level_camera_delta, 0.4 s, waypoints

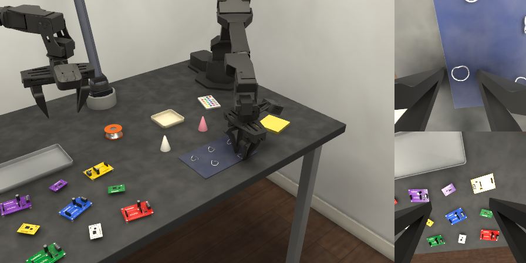R -313 433 792, -7 100 -2, 86 7 50, 66. L 118 610 874, 0 100 -1, -46 1 89, 38. Camera 625, 0 53 85, 100 0 0

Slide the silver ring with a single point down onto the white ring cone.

R500500500 L499500500500500501480
